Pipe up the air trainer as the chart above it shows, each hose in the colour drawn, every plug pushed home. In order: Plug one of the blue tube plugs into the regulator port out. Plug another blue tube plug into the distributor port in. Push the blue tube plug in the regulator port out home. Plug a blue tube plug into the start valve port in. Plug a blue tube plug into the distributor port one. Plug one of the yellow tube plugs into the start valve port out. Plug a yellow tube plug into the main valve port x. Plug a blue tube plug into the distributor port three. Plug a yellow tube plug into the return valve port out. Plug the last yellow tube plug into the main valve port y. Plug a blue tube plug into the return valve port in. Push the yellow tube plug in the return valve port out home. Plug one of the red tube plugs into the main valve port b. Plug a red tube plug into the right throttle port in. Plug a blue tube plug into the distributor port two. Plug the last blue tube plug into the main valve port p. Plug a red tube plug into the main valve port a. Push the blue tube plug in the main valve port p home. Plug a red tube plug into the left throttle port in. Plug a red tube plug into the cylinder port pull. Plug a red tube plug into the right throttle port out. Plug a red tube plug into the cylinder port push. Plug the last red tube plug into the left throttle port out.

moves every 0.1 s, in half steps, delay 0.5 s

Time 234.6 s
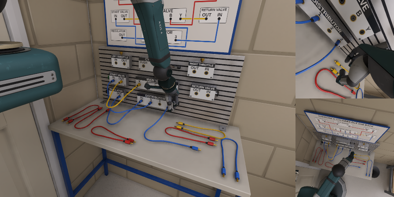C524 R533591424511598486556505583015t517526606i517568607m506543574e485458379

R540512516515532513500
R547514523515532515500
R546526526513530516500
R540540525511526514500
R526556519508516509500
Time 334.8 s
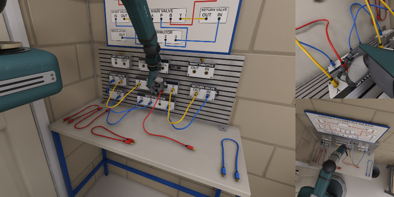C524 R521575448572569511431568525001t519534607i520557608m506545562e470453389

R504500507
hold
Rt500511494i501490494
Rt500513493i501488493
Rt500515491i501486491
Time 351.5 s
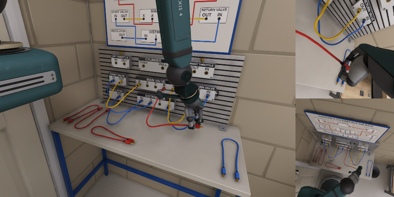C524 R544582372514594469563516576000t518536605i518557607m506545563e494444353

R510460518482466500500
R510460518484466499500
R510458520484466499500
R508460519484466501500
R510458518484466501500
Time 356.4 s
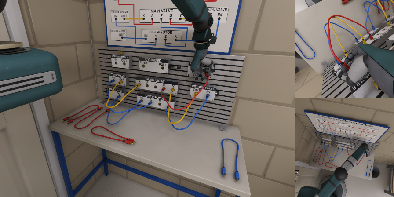C524 R569548425571570497432569525000t518536605i519557607m506545563e488455373

hold
hold
hold
hold
hold
hold
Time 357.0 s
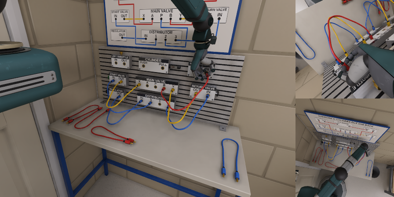C524 R569548425571570497432569525000t519536605i519557607m506545563e488455373

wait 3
R501502506502498498500
R502504512503496495500
R502504512
R502500510
R502498508500498500500
R504498507
R504500507
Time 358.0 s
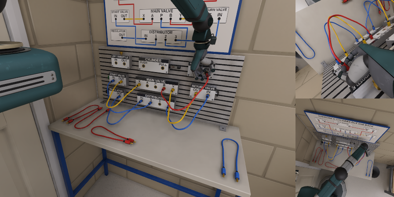C524 R569548426572570498433570525000t519536605i519557607m506545563e488455373

R504500507
hold
hold
hold
R499496506
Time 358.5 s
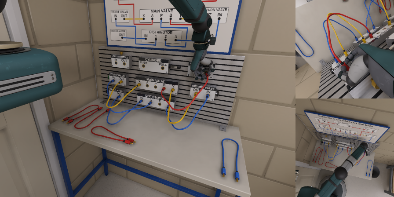C524 R570548428573569500433571524000t519536605i519557607m506545563e488457374

R498494509
R496492509
R494490509
R494490511
R496490511502498498500
R498492513501496496500
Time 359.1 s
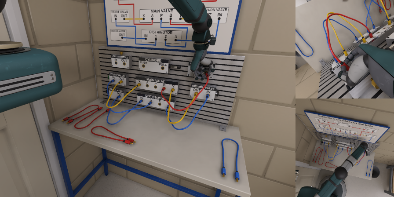C524 R570548429573569500433570524000t519536605i519557607m506545563e488458374

R501492514503496495500
R503492516503496495500
R504492518503496495500
R504492520
R506490521
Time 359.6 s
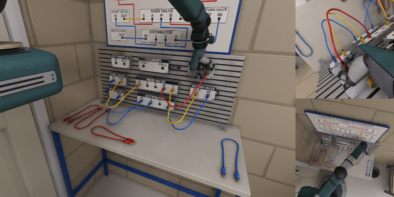C524 R569547430573569501433571524000t520536605i519557608m506545563e487456375

R506492521t500517489i504482487
R506492521
R506492521
hold
R504492520
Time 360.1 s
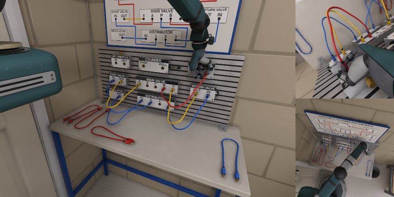C524 R570547432574567503434572523000t520536605i519557608m506545563e487457375

hold
R504492520502500498500
R503492516
R500494510502498498500
R499496506
R498496500
R497498496500502500500
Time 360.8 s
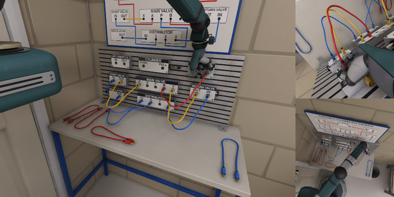C524 R570547432574567504434572523000t522536604i519557608m506544563e487458375

R495498495
R495498497500502500500
hold
R497498496
hold
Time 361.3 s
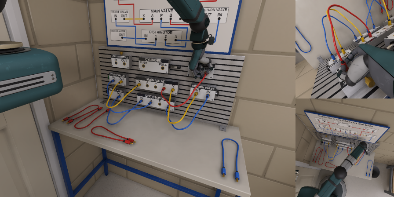C524 R570547432575566505435572522000t521536605i518557608m506544563e487456375

hold
R500498498 B500500500
hold
hold
hold
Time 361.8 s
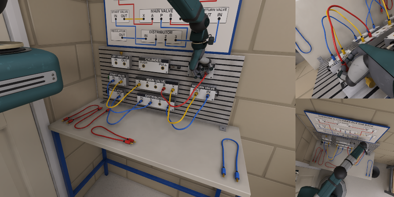C524 R570547432575566504435572523000t520536605i518557608m506544563e487456375

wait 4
R500500500t501516491i504484489
Rt500507497i501492496
Rt500499500i500500501
Rt500497501i500502500
Rt500495501i500504500
Ri500504499
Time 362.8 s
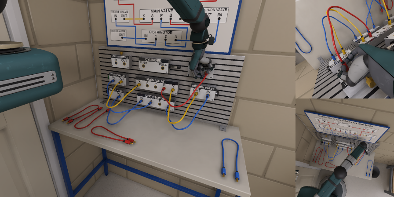C524 R570547431575566504435572523000t520536605i518557608m506544563e487456375

Rt500497499
Rt499500500i499502500m500499503
R498498500t499500500m500500506
R489492498t498500501m500500506
R479482496t499498501i500502500m500500506
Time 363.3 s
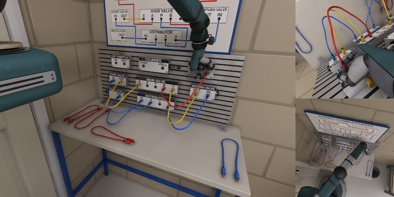C524 R570547431575566504435572523005t520532606i518561608m506545563e487456375

R468478482t499498501m500500505
R463480467t499498500m500499504
R460484453t499498500i500502499m500500503
R462486451500502500500
R472490463
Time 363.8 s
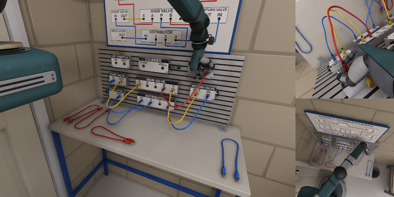C524 R569546431575566504435572523008t519531606i518563608m506544569e486453374

hold
hold
R502500502
hold
hold
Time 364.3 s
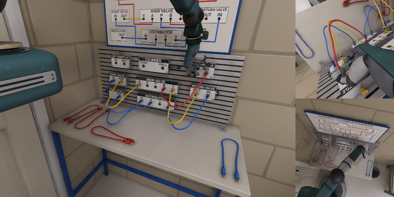C524 R559542422575566504435573524012t517528606i518566607m506544574e481438369

R507488493504516501500
R513476483507532503500t500499500
R514468479509538504500
R514468479509538504500
R515470481509538504500
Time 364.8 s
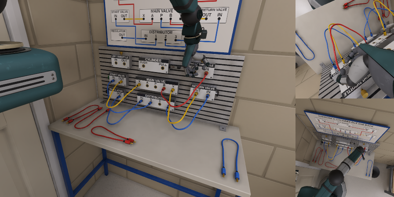C524 R559542421575566504435572524012t517528606i518567607m506544574e481438369

R516470480511538504500
R516470478511538504500
R516470478511538504500
R516472478511538504500
R516474478511538504500i500501500
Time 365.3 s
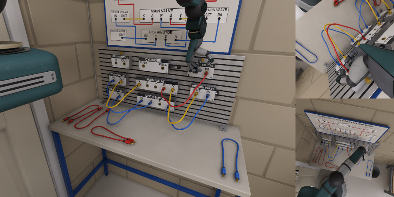C524 R562535416572568487443568546013t517527606i518567607m506544574e481435365

R516476476511538504500
R518482476511538504500
R517492474511538502500
R515502473511538502500
R514514469513536502500
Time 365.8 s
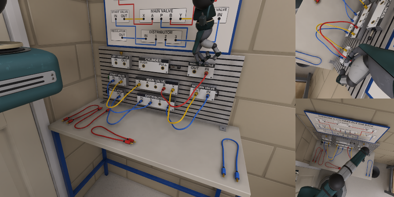C524 R565528410563572472459562567013t517527606i518567607m506544574e481433363

R514528467513536502500
R513544463513538502500
R513554461513538502500
R512556459512536500500
R512558457514536499500
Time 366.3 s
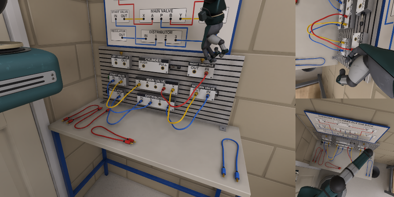C524 R569526403547578459486552584014t517527606i518568607m506544574e483432358

R512558459514536499500
R512558459514536499500
R512558459514536499500
R510558459515536501500
R510558457515536501500
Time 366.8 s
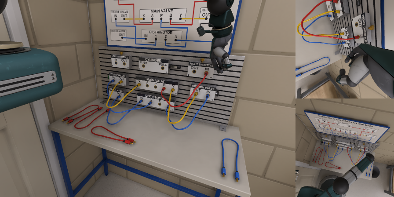C524 R571538392532583455515542589014t517527606i518568607m506544574e487435355

R512558457514536499500
R512558457516536499500
R512558457516536499500
R512558457516536499500
R510558457516536499500
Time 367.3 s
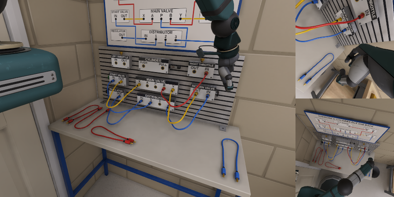C524 R574554382517589458545531584014t517527606i518568607m506544574e493441351

R512556457516536499500
R510556457516534497500
R509558455516534497500
R509560455516536499500
R511560455518536498500
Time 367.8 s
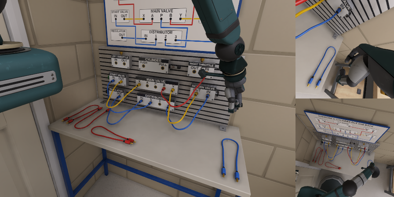C524 R576568372505594466568521570014t517527606i518568607m506544574e498448348

R510560457518534496500
R509564462516530497500
R506572468512524498500
R504578481508514498500
R500572492
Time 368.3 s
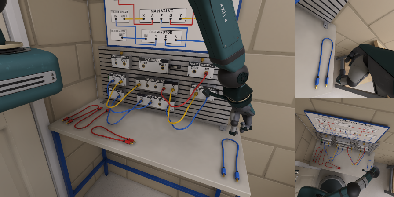C524 R579583361498598480588512547014t517527606i518568607m506544574e504458343

R500544498500500498500
hold
hold
hold
R500522498t500499500
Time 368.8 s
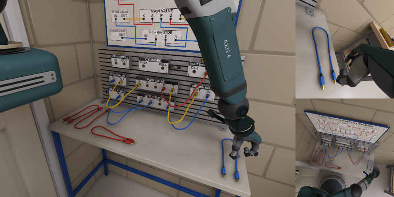C524 R580603353495600493597506525014t517527606i518568607m506544574e509477338

R500540498
R500544498
R500534498
R498526498
R500518500
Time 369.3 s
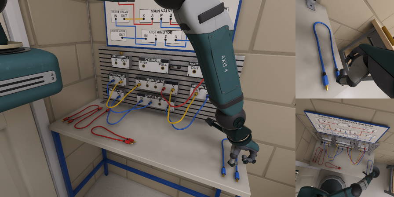C524 R580607353496600493597505525014t517527606i518568607m506544574e509478338

R500512500
R500504500
hold
hold
Rt500505500i500496501
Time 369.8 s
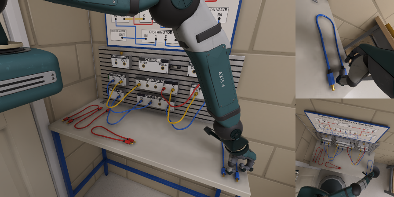C524 R580617353496600493597506525015t517526606i518568607m506544574e509488338

hold
Ri500496501
Ri500495500
Rt500502500i500495500
Ri500495500
Rt500503500i500495500
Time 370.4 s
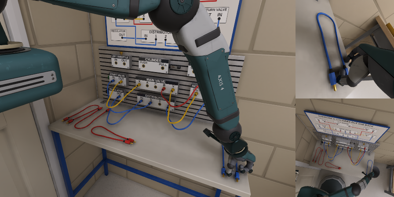C524 R580617353497600493597505525012t517528606i518566607m506544574e509489338

Rt500498500i501495500
Rt500497500i501495500
Ri501495500
Ri500495500
Ri500495500
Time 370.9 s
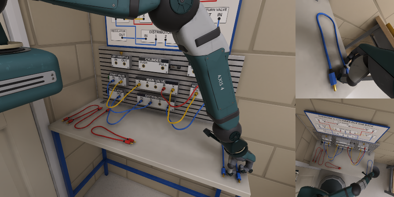C524 R580617353497600493597505525005t517531607i518560608m506544574e509488338

Ri500495500
Ri501495499
Rt500503499i500498499
Rt501510496i502493495m500500498
Rt502518492i503487490m500500497
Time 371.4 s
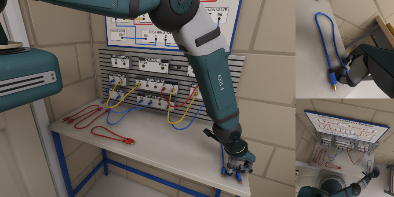C524 R580617353496600493597505525004t517529607i519553608m506544574e509489338

Rt503522488i505482485m500500497
Rt503519490i504483487m500500497
Rt502514492i503485490m500500497
Rt502510495i503488493m500500497
Rt502511494i503487492m500500497
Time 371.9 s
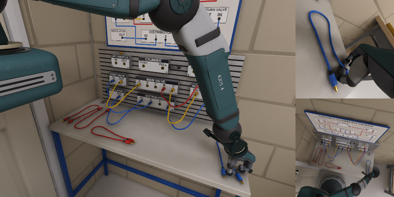C524 R580618353496600493597505525000t517532606i519550607m506544573e509489338

Rt502510494i503488492m500500497
Rt502513493i503486490m500500497
Rt502512494i503488491
Rt501506496i501497495m500500502
Rt501497499i499510499m500500505
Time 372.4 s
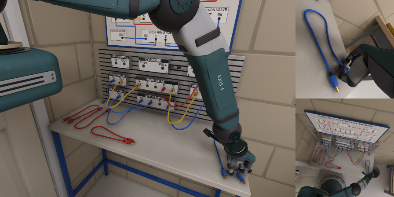C524 R580617353496600493597505525000t517534606i519550608m507544569e509488338

Rt500493501i498516500m500500504
Rt501492502i498515501
Rt500494501i498513501m500500502
Rt500498500m500500505
Ri499505500
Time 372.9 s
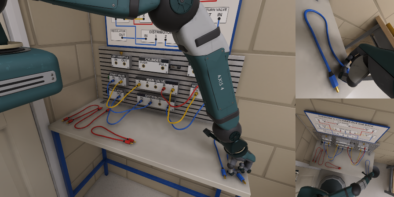C524 R580618353496600493597505525000t517535605i519553607m507544568e509489338

hold
Ri500501501
Ri500500501
Ri500499501
Ri500498501
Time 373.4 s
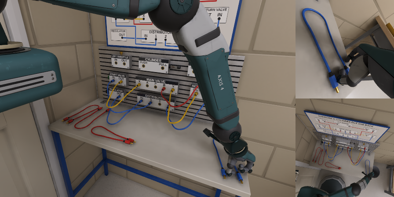C524 R580617353496600493597505525015t517527607i517570607m507544574e509489338

R500502498502502500500t500501499i500499500m500500499
R501502494503506495500t501506498i501495499m500500497
R502504491505508495500t501510496i502492497
Ri501492497m500500497
Rt499495501i499502501m500500502
Rt499495503i499500503
Rt500497503i500498503
Ri500497501
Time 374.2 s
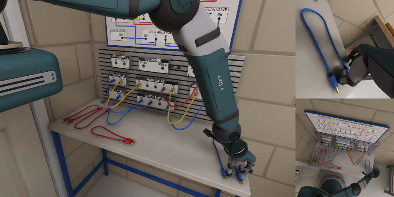C524 R580618352498600495597503523010t518530606i518567607m507544573e509489337

R500502500500500500500t500504500i500495500
Rt500505500i501495500
Rt500504500
R498502498t500500499i500499500
Rt501508495i501491495m500500498
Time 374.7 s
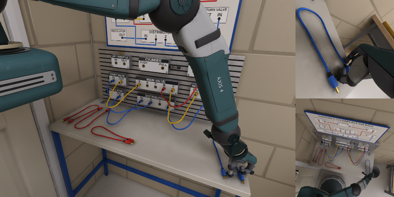C524 R581618352499600496598502521007t518531607i518562608m507544574e509489337

Rt502516490i503485490m500500497
Rt502519489i504483489
Rt501513493i502488493m500500497
Rt501508496i502492496m500500497
Rt500506498i501493498m500500497
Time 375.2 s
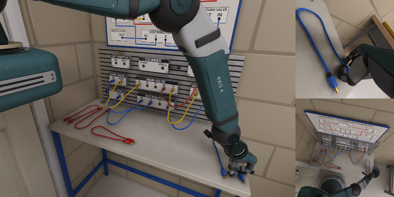C524 R581618352499600496598502521002t518534606i518558608m507544574e509489337

Rt500506497i500492497m500500497
Rt500507497m500500497
hold
R500494500t501509496i501491496m500500497
R500474502498498500500t501511494i502489494m500500497
